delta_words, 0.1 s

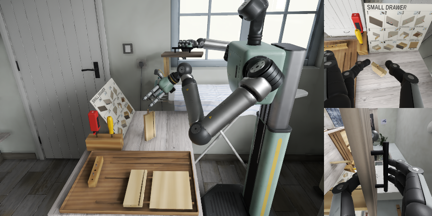R 130 267 1445, -31 1 -95, -2 -100 -1, 47, tips 0 -35 145, 23 30 146, 0 30 146, -23 30 146. L -68 446 1110, -75 65 14, 20 2 98, 35, tips 0 27 147, 23 -99 132, 0 -26 148, -23 -100 131. Base. Camera 725, -1 42 91, 100 2 0

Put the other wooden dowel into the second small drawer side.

R up 1 tipaway 0 close 15t500538486i500481495m500481494r500482495 L right 0 open 79t500543500i500519512m500457500r500523514 B500500500
